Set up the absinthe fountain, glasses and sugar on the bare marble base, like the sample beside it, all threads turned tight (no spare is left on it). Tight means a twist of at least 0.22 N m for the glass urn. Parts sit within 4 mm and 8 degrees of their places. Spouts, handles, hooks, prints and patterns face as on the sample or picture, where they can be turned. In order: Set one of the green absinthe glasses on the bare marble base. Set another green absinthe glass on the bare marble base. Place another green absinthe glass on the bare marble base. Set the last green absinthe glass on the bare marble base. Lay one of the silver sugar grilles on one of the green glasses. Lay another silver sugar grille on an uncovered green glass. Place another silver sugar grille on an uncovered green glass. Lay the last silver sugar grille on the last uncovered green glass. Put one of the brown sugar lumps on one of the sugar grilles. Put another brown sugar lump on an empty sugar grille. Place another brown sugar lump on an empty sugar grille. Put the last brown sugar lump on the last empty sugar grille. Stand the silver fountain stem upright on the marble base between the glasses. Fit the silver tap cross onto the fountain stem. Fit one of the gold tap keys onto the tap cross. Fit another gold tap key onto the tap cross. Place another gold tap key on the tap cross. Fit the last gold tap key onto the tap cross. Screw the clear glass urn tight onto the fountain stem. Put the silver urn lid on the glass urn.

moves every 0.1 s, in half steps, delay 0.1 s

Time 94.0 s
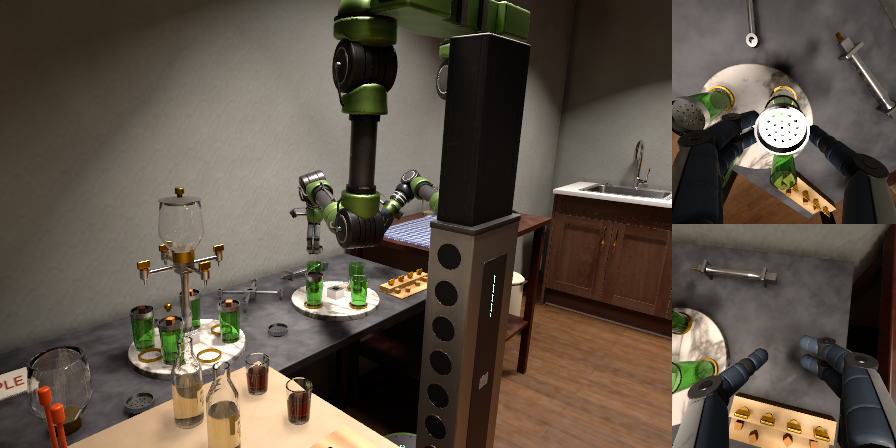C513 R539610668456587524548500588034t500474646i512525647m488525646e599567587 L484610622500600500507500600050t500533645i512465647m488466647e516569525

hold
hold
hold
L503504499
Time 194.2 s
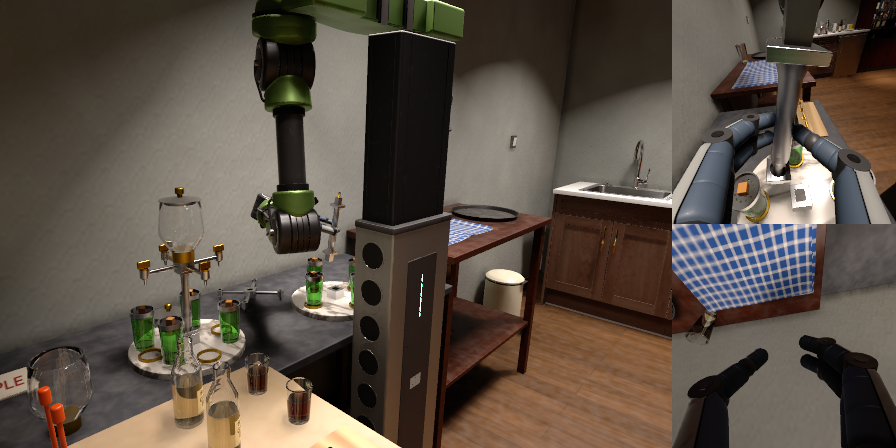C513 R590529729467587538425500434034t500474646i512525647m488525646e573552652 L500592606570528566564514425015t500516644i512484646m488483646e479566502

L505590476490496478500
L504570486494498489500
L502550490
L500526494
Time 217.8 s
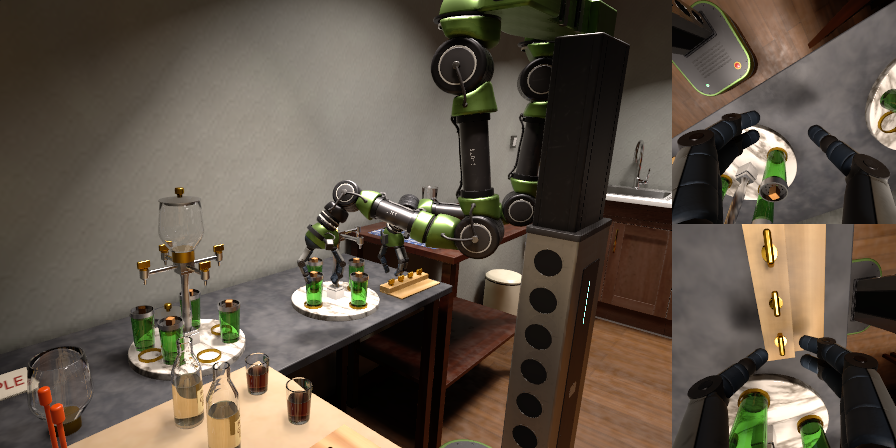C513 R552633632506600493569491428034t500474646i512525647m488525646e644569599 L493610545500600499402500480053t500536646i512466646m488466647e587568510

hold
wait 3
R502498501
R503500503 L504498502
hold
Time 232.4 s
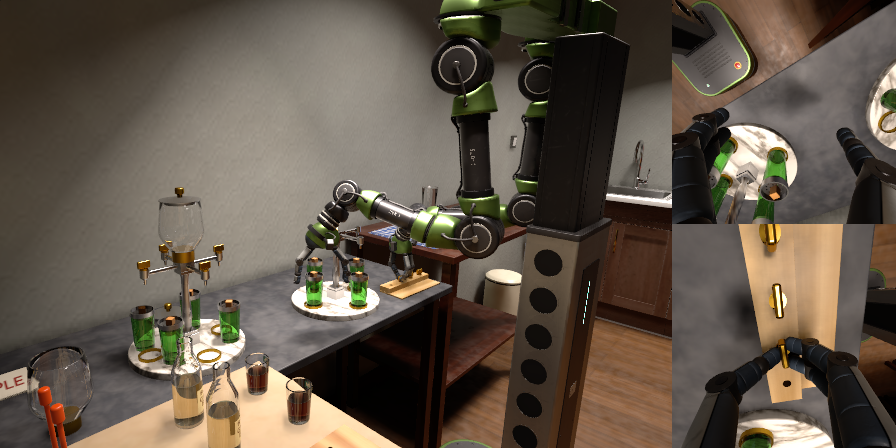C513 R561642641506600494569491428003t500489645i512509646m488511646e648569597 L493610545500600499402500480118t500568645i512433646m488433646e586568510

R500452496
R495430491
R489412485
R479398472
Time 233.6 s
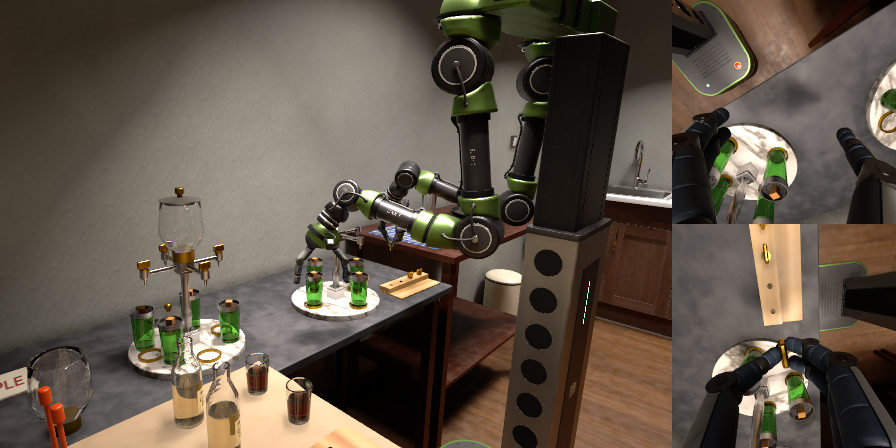C513 R549605625506600495570492429003t500489645i512509646m488511646e639569599 L493610545500600499402500480118t500568645i512433646m488433646e587568510

R435416410
R434420408498498499500
R433426405
R431434404499498502500
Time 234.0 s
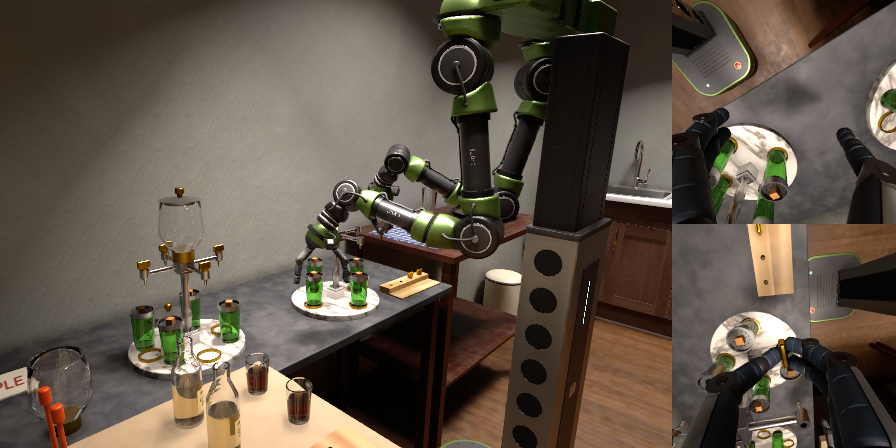C513 R537589610506600494571491430003t500489645i512509646m488511646e625567598 L493610545500600499402500480118t500568645i512433646m488433646e587568510

R431444404499498502500
R437462411
R447478424
R462494445
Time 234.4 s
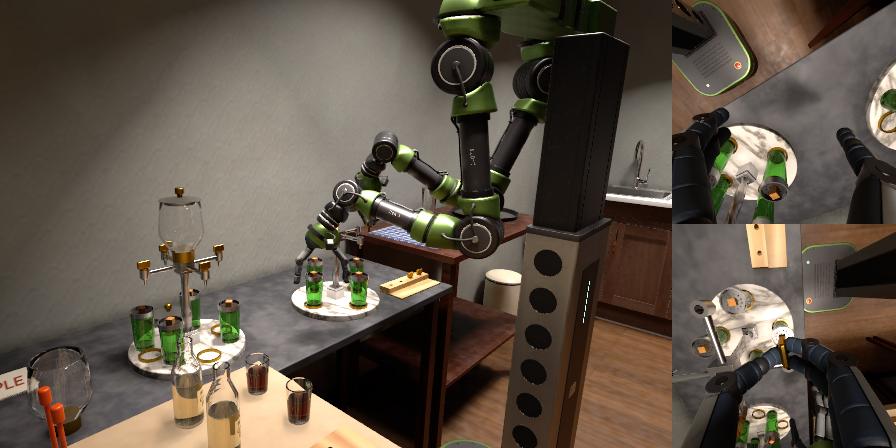C513 R526580595506600494572492431003t500489645i512509646m488511646e612562594 L493610545500600499402500480118t500568645i512433646m488433646e587568510

R478504465
R490506483
R499504493
hold
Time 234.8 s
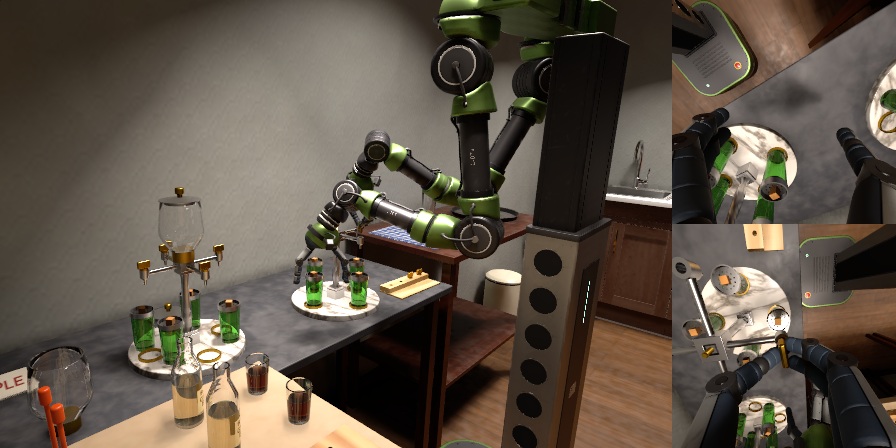C513 R521580587506600494572491431003t500489645i512509646m488511646e607560591 L493610545500600499402500480118t500568645i512433646m488433646e587568510

hold
hold
R503502499500502500500
R503506497500506500500
R505510498
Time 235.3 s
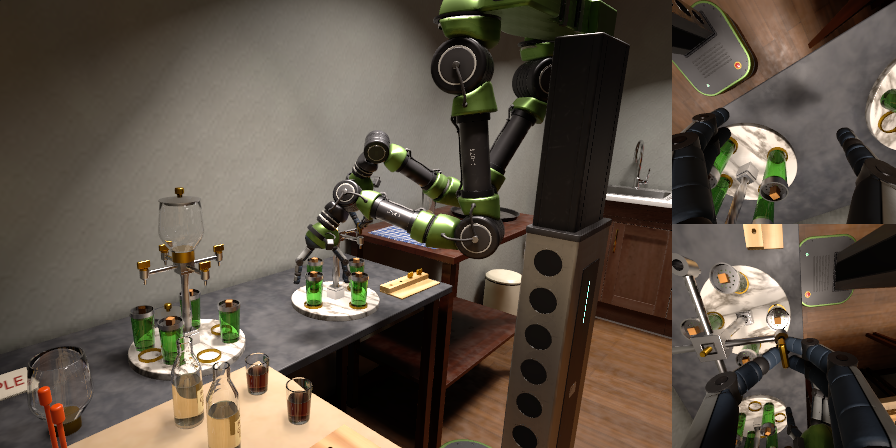C513 R520580587506600494572491431003t500489645i512509646m488511646e607560591 L493610545500600499402500480118t500568645i512433646m488433646e587568510

R504512500
R504512500502502501500
R503512499
R503512499
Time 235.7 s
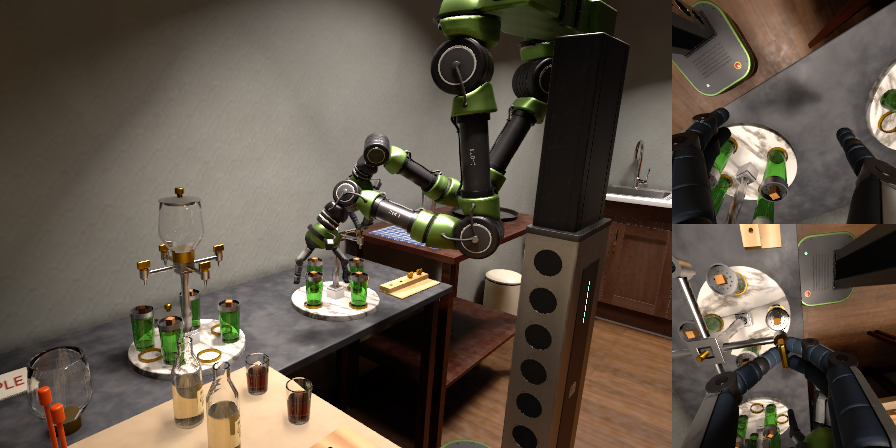C513 R520582587506600494570491429003t500489645i512509646m488511646e608560591 L493610545500600499402500480118t500568645i512433646m488433646e587568510

R503512499
R504512502
R504512502
R504512502
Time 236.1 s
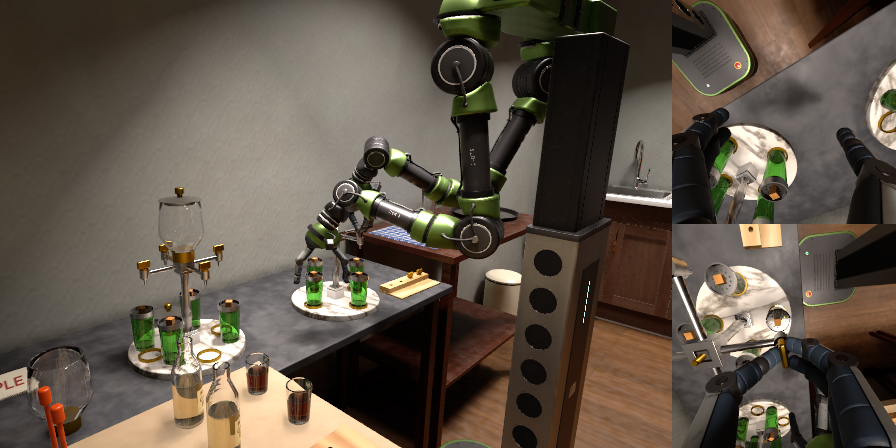C513 R520584587506600495570492429003t500489645i512509646m488511646e608560591 L493610545500600499402500480118t500568645i512433646m488433646e587568510

R503512499
R503508499
hold
hold
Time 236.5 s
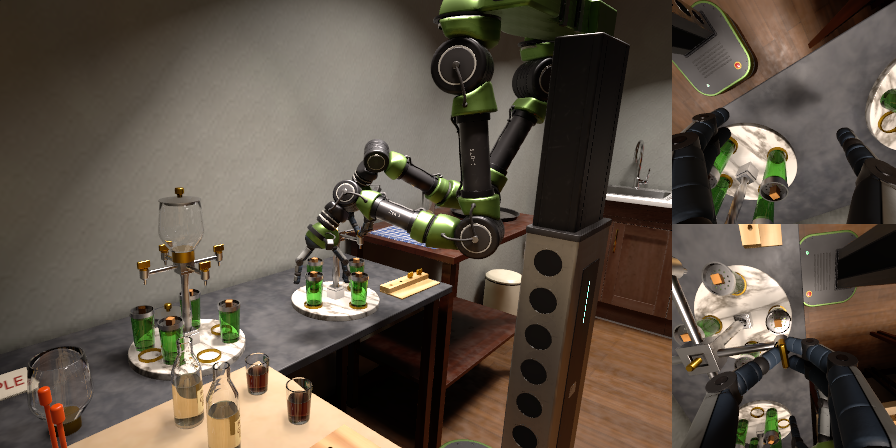C513 R520587587506600495570492429003t500489645i512509646m488511646e609561591 L493610545500600499402500480118t500568645i512433646m488433646e587568510

hold
Rt500507497i500493497
R504496502t500503499i500497499m500497499
R504490502t500499500i500501500m500501500
R504484502t500498500i500502500m500502500
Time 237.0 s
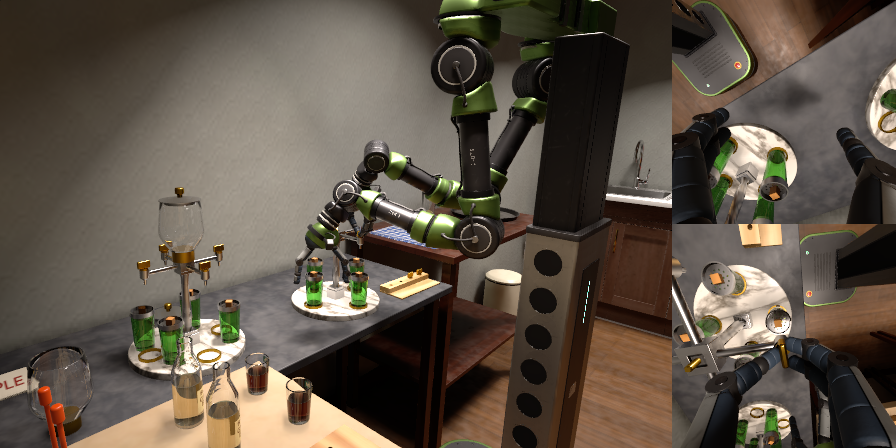C513 R520587587506600495570492429004t500489645i512509647m488511646e609561591 L493610545500600499402500480118t500568645i512433646m488433646e587568510

R508476506t500497500i500503500m500504500
R514472514501500498500t500496500i500504500m500504500
R528480531t500489500i500512500m500511500
R544498551502500496500t500489500i500513500m500510500
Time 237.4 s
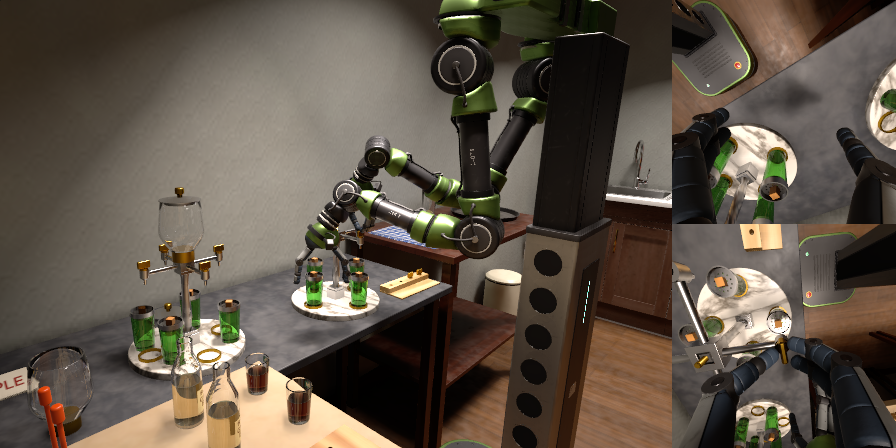C513 R521583588506600495570492429013t500485645i512513647m488515646e609560591 L493610545500600499402500480118t500568645i512433646m488433646e587568510

R559524572504500495500t500491500m500508500
R571546586504500495500
R575560592505500493500
R578568593505498493500
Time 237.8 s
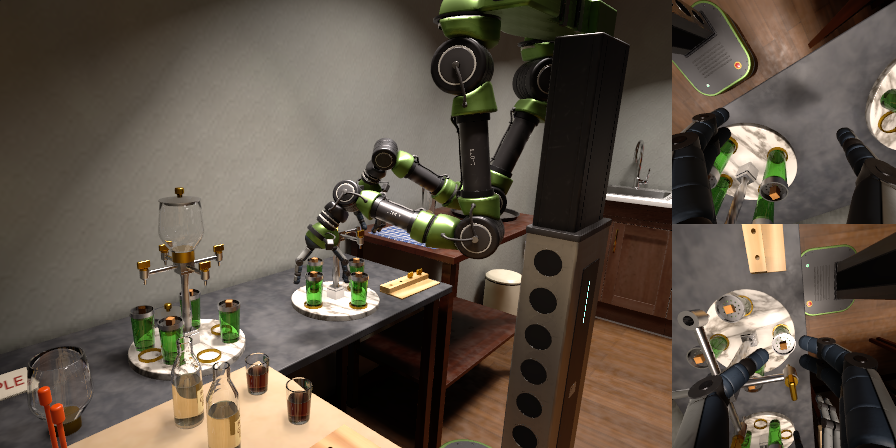C513 R529586597508600496569491428033t500474645i512524647m488524646e615563594 L493610545500600499402500480118t500568645i512433646m488433646e587568510

R576572592507498494500
R576574592
R576576592506500496500
R575576592506500496500
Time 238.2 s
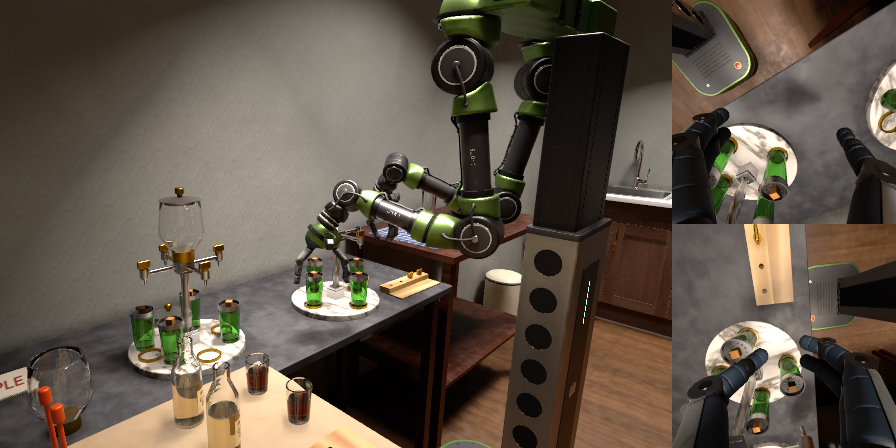C513 R542599614512599499570491429034t500474645i512525647m488525646e628567598 L493610545500600499402500480118t500568645i512433646m488433646e587568510

R575578590507500494500
R575580590
R574582589504500495500
R574582589506498496500
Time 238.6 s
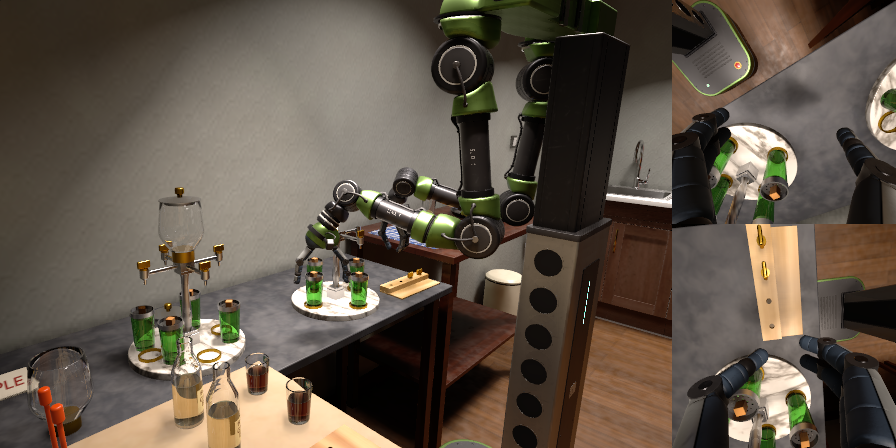C513 R554612629515599501569491429034t500474645i512525647m488525646e640569599 L493610545500600499402500480118t500568645i512433646m488433646e587568510

R571584586507498494500
R570582583
R563578574506500496500
R553570561
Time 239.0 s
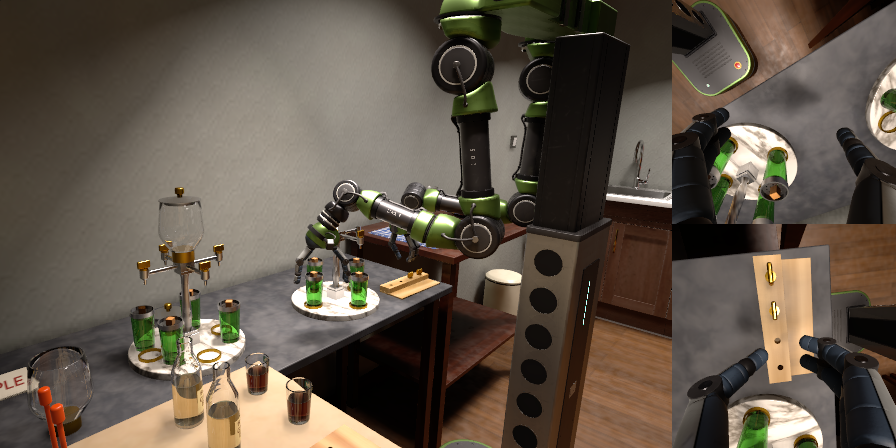C513 R565625643517598504570491429034t500474645i512525647m488525646e648569598 L493610545500600499402500480118t500568645i512433646m488433646e587568510

R538554544503500497500
R525538528
R514522514
hold
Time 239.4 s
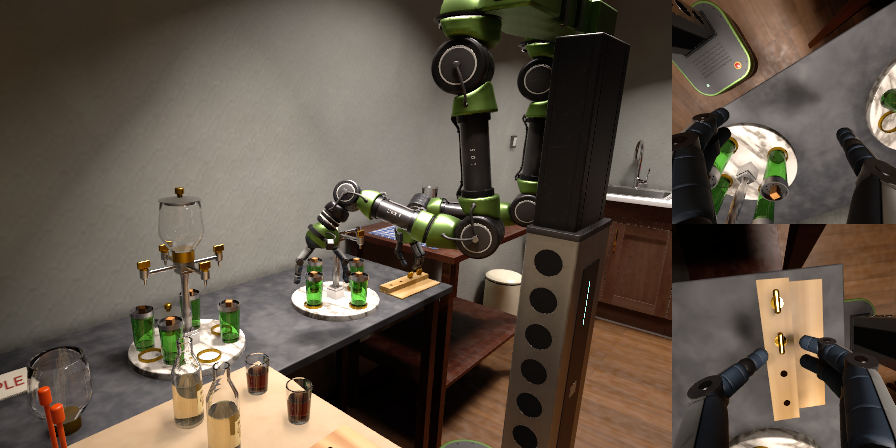C513 R571634650519598505569490429034t500474645i512525647m488525646e650569597 L493610545500600499402500480118t500568645i512433646m488433646e587568510

hold
hold
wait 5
R499508497t500505500i500495500m500495500
R499518497502498501500
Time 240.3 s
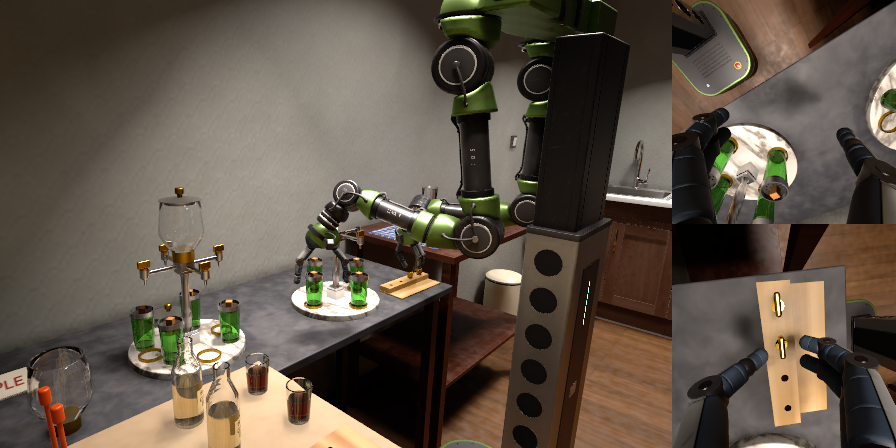C513 R571635650519598506569491429034t500474645i512525647m488525646e650569597 L493610545500600499402500480118t500568645i512433646m488433646e587568510

R499528497t500505500i500495500
R501534498t500505500i500495500m500495500
R501532498t500505500i500495500
R501528498t500505500i500495500m500496500
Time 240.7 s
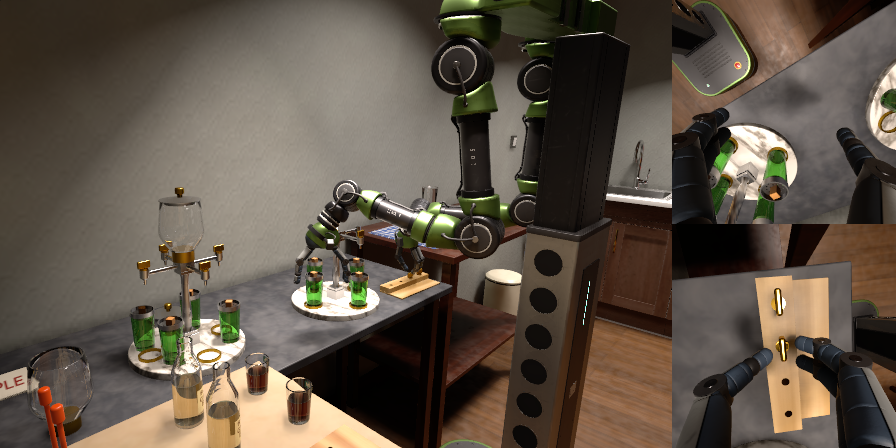C513 R571638650519598506570491429023t500480645i512520647m488519646e649569597 L493610545500600499402500480118t500568645i512433646m488433646e587568510

Rt500505500i500495500m500495500
Rt500505500i500495500
Rt500505500i500495500m500495500
R502500501t500505500i500494500m500495500
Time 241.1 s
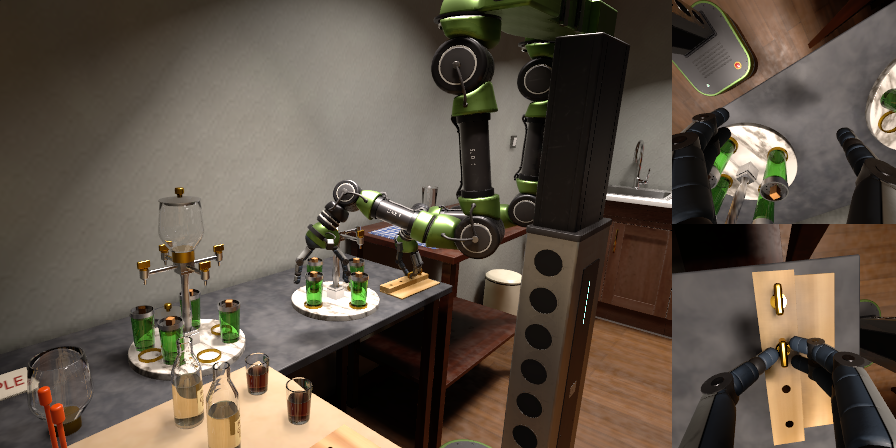C513 R571642650519598507570491429011t500486645i512514647m488514646e649569597 L493610545500600499402500480118t500568645i512433646m488433646e587568510

Rt500505500i500494500m500495500
Rt500501500i500499500m500499500
Rt500505498i500496498m500497499
Rt500509495i500493496m500494497
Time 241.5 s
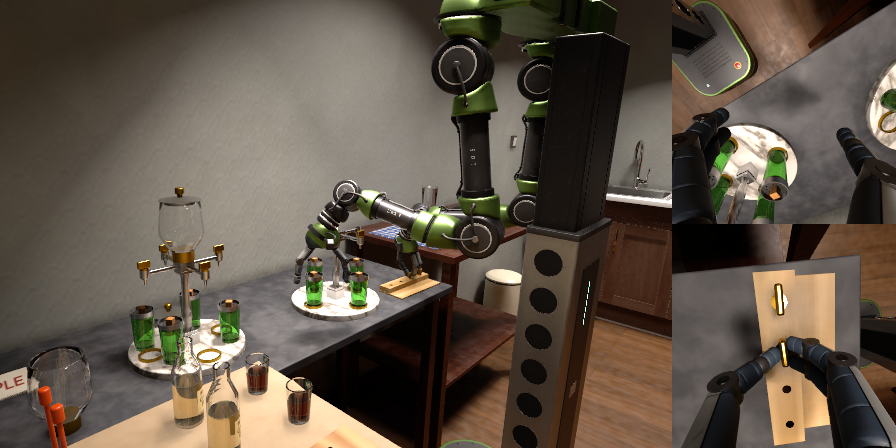C513 R571642650519598507570491429005t500489646i512510648m488511647e649569597 L493610545500600499402500480118t500568645i512433646m488433646e587568510

R501494498t500511494i500491495m500492496
R501484498t500510495i500492496
R501468498t500510496i500491497m500491497
R499450497
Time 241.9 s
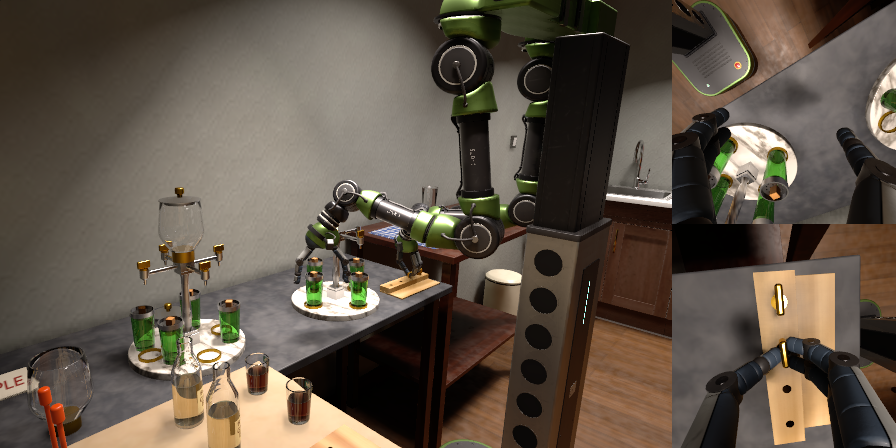C513 R571642650519598507570491429003t500490645i512510646m488511646e649569597 L493610545500600499402500480118t500568645i512433646m488433646e586568510

R495430496
R487412495
R475396492
R460388486
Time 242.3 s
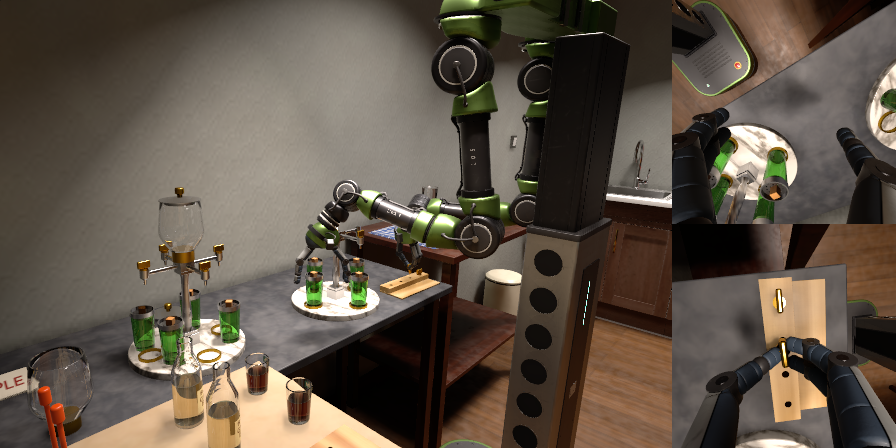C513 R570632650519598507570492429003t500490645i512510647m488510647e650569597 L493610545500600499402500480118t500568645i512433646m488433646e587568510

R446384480
R431386474500498500500
R419392471
R410398467
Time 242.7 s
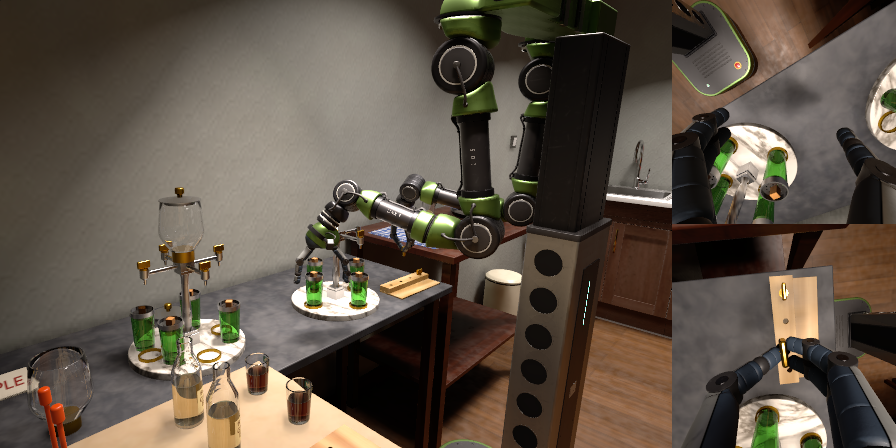C513 R562614647518598507570492429003t500490645i512510647m488510647e643569599 L493610545500600499402500480118t500568645i512433646m488433646e586568510

R402406466
R396412463
R392420462
R389426460
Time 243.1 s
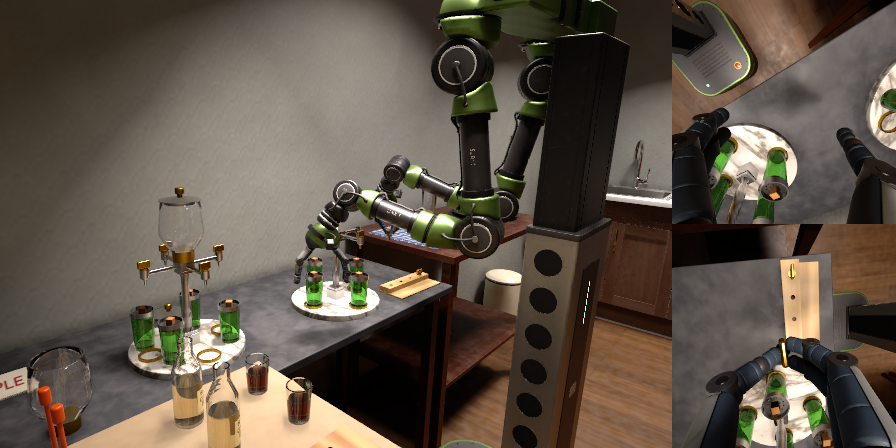C513 R546599642518598507571492430003t500490645i512510647m488510647e628567603 L493610545500600499402500480118t500568645i512433646m488433646e587568510

R385432459500498500500
R383436458
R381440457499498502500
R379446457
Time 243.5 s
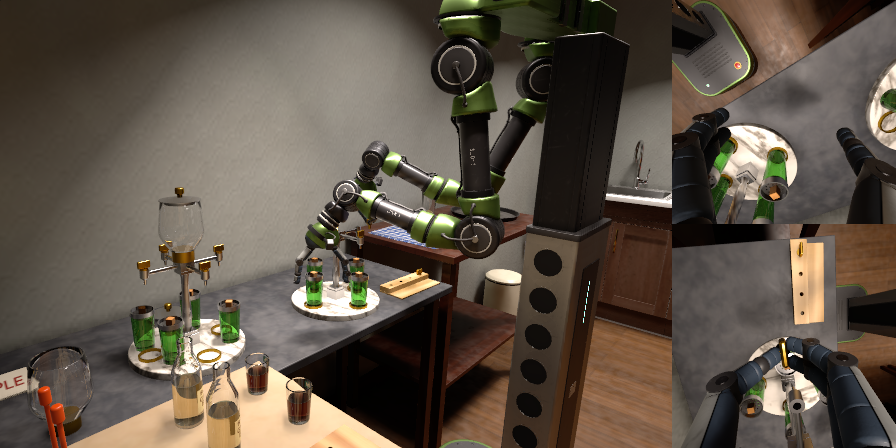C513 R528588636519598507571491430003t500490645i512510647m488510647e610561605 L493610545500600499402500480118t500568645i512433646m488433646e587568510

R378452456499498502500
R375458457
R375468457
R377478458
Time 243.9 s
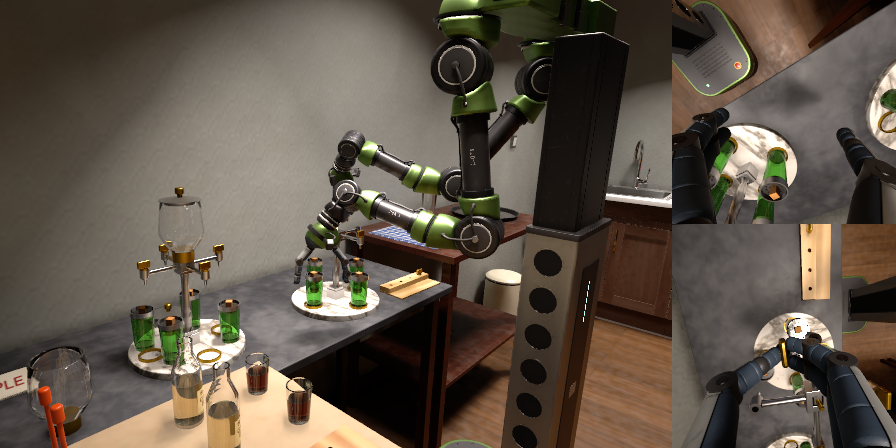C513 R508580629519598507572491431003t500490645i512510647m488510647e592551604 L493610545500600499402500480118t500568645i512433646m488433646e587568510

R391494461
R410504467
R438512477
R463514485499498502500
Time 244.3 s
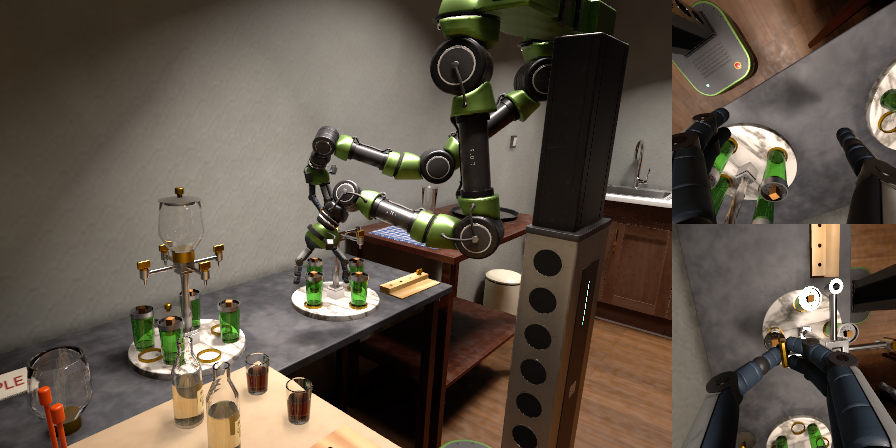C513 R489578623519598507572491431003t500490645i512510647m488510647e577537602 L493610545500600499402500480118t500568645i512433646m488433646e587568510

R483510493
hold
hold
hold
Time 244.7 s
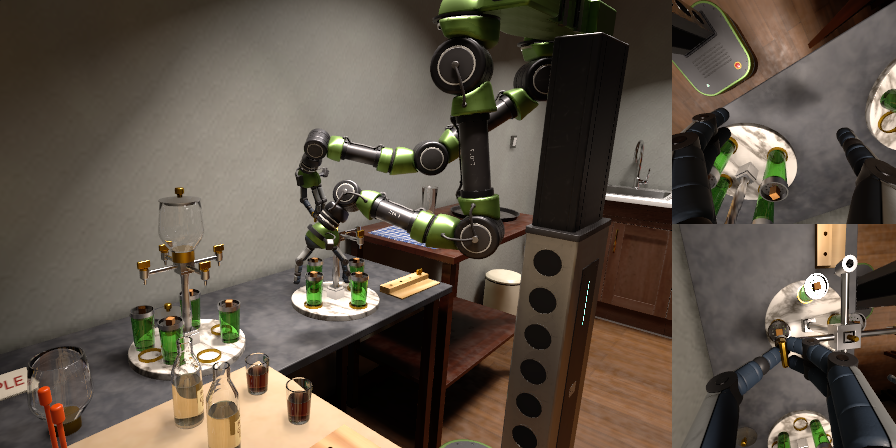C513 R484580621519598507572491432003t500490645i512510647m488510647e573532601 L493610545500600499402500480118t500568645i512433646m488433646e587568510

R503498499
hold
R503500499
R504502500502502501500
R504504500
R506504500500504500500
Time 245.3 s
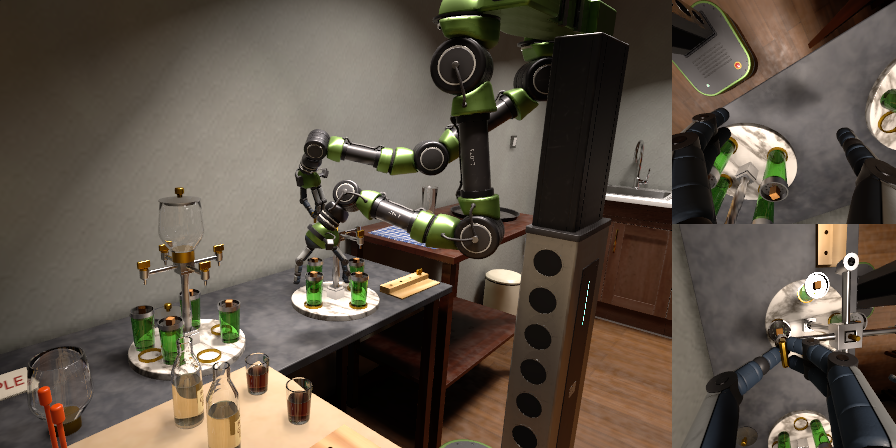C513 R484581621518598507572492431003t500490645i512510647m488510647e573532601 L493610545500600499402500480118t500568645i512433646m488433646e587568510

R506506500
R504508502
R504510502
R504512502
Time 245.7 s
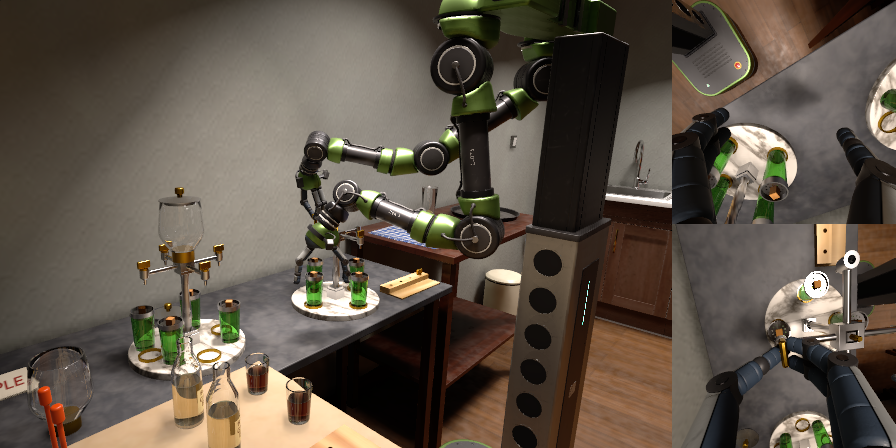C513 R484582621519598507571491430003t500490645i512510647m488510647e573532601 L493610545500600499402500480118t500568645i512433646m488433646e587568510

R504512500
R504512500
R504512500
R503512499
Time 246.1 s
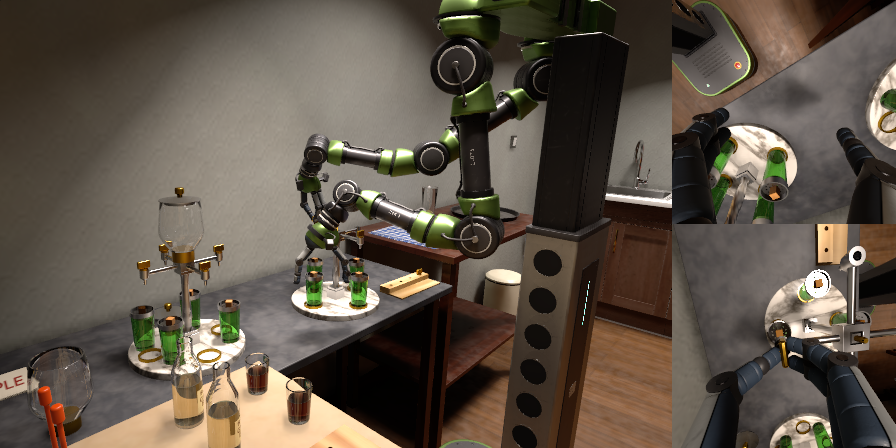C513 R484584621519598507571491430003t500490645i512510647m488510647e573532601 L493610545500600499402500480118t500568645i512433646m488433646e587568510

R503512499
R503510499
R504508502
R504504502
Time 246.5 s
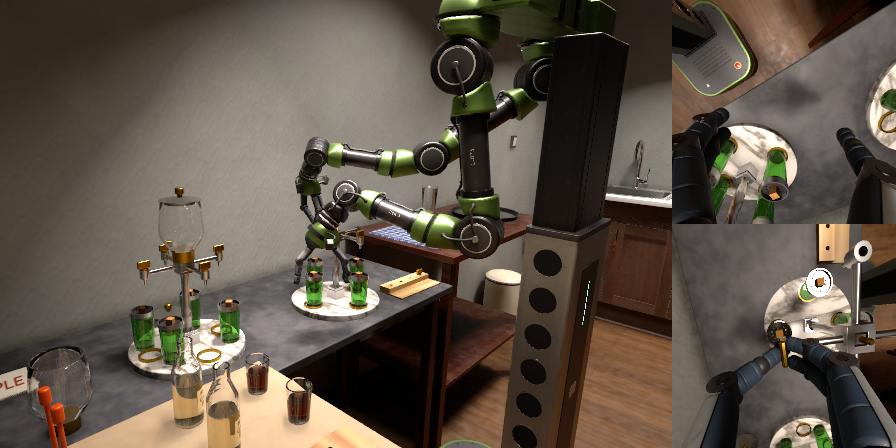C513 R484587621519598507571491430003t500490645i512510647m488510647e573532601 L493610545500600499402500480118t500568645i512433646m488433646e587568510

hold
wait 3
R504500500
R506500500
hold
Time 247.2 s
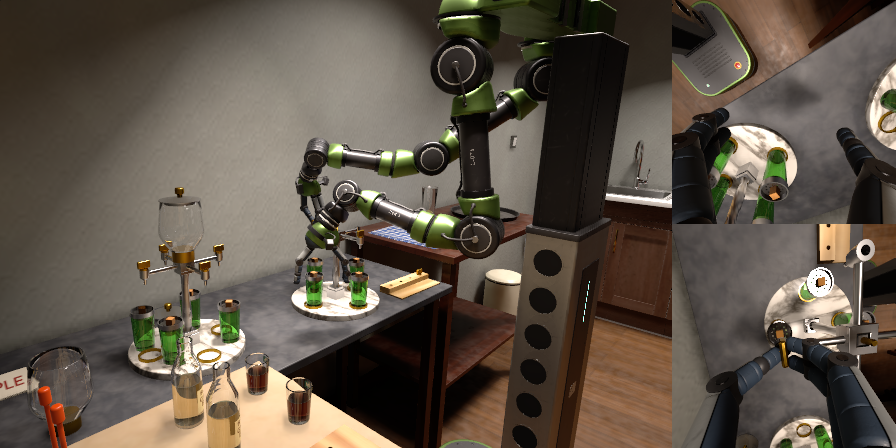C513 R484587621519598507571491430003t500490645i512510647m488510647e573532601 L493610545500600499402500480118t500568645i512433646m488433646e587568510

hold
hold
R504498500t500507497i500493497m500493497 Lt500495500i500505500m500505500
R504496500t500502499i500498499m500498499 Lt500488500i500513500m500512500
R504490500t500499500i500501500m500501500 L504490502t500488500m500512500
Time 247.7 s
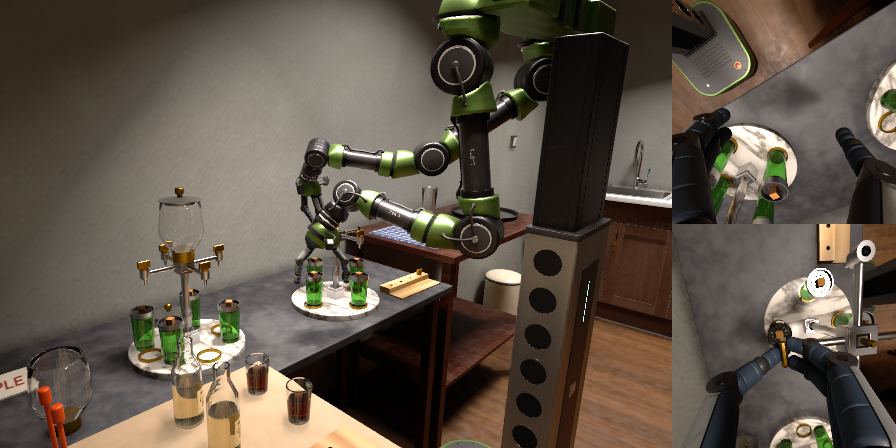C513 R484587621519598507571491430003t500490645i512510647m488510647e573532601 L493610545500600499402500480116t500567645i512434646m488434647e587568510

R504484500t500498500i500502500m500502500 L506478502t500488500i500512500m500512500
R511472505500502500500t500497500i500503500m500503500 L511456505t500488500i500512500m500512500
R521464511500504500500t500497500i500504500m500504500 L518434510502502501500t500488500i500512500m500512500
R543460527499508502500 L532414517503506499500t500488500i500512500m500512500
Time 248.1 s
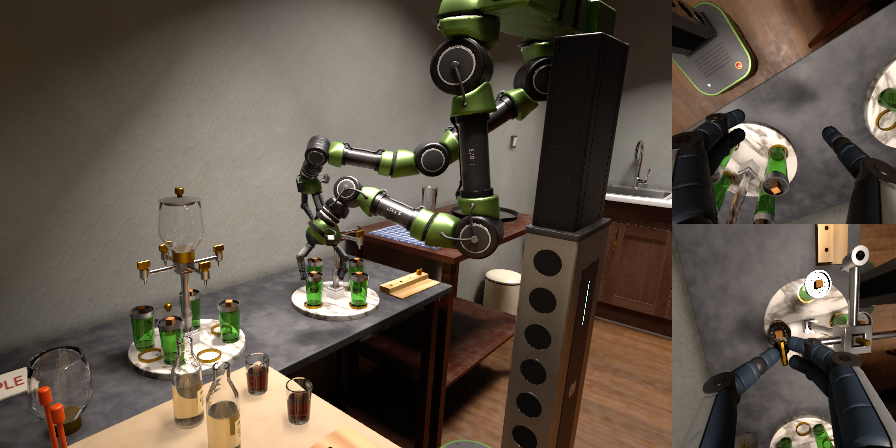C513 R485585621519598507571491430008t500487645i512512647m488512647e573533601 L493607545500600499402500480085t500552646i512450646m488450647e587568510

R566462540498514504500i500503500 L547402528503510499500t500488500i500512500m500512500
R592470555498520504500t500499500 L567404541503514499500t500488500i500512500m500512500
R609476567498524504500t500499500 L584414552503518499500t500488500i500512500m500512500
R620480571500526504500 L599434563503522497500t500495500i500503500m500504500
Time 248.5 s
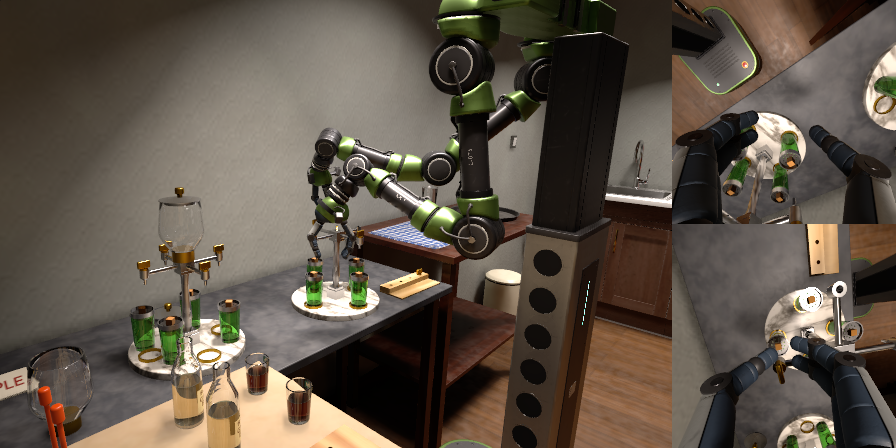C513 R495579628517598505565492425014t500484645i512515647m488515647e580540603 L501591550500600501401500486052t500535646i512466647m488466647e586568509

R623482575500526504500 L609452571503524497500t500495499i500504500m500504500
R625482575500526504500 L616472576506526496500t500497500i500503500m500503500
R625484575498526504500 L616488581506526496500t500496500i500505500m500505500
R625484575498528504500 L616502585506526496500t500498500i500502500m500502500
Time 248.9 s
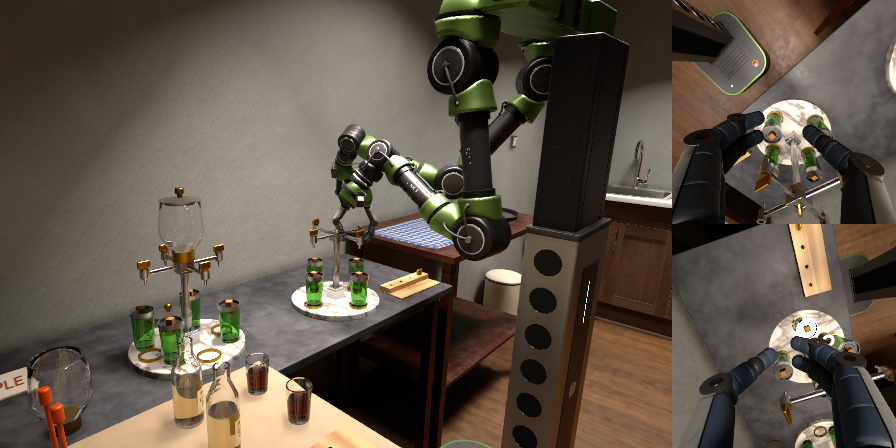C513 R514576640514599502554494416015t500484645i512516647m488515647e593551607 L518584561501600503400501499040t500529645i512471647m488471647e585567503

R625484575500528504500 L614512591506528496500t500491498i500507499m500507499
R625484575500528504500 L611520594506528496500t500498500i500502500m500502500
R625484575500526504500 L607528596504528495500t500492498i500507499m500507499
R625486574500526504500 L602534599504528495500t500503501i500499500m500499500
